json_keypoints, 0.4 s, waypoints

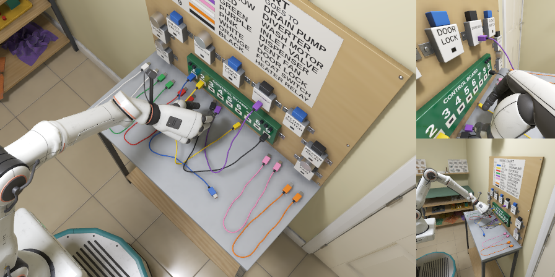R 782 -12 128, 65 12 -75, 18 -98 0, 15, tips 21 41 177, 21 93 178, 9 62 103, -14 56 92, -30 56 84. Base. Camera 362 -459 1368, 27 27 -92, 69 -72 -1
{"arm": {"points": [703.2, -26.5, 217.6, 778.5, 5.5, 128.0, 785.0, -29.3, 128.0], "thumb": [21.2, 40.9, 176.5], "index": [21.4, 92.7, 178.4], "middle": [9.0, 62.5, 103.3], "ring": [-13.8, 56.4, 92.1], "little": [-30.1, 55.9, 84.1]}, "base": [0.0, 0.0, 0.000]}

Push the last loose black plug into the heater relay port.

{"arm": {"points": [727.3, -40.0, 155.5, 795.3, -1.6, 62.7, 804.1, -35.9, 61.7], "thumb": [21.4, 41.0, 176.5], "index": [21.1, 92.9, 178.5], "middle": [9.1, 62.3, 105.4], "ring": [-13.9, 56.7, 92.9], "little": [-29.7, 55.9, 84.1]}}
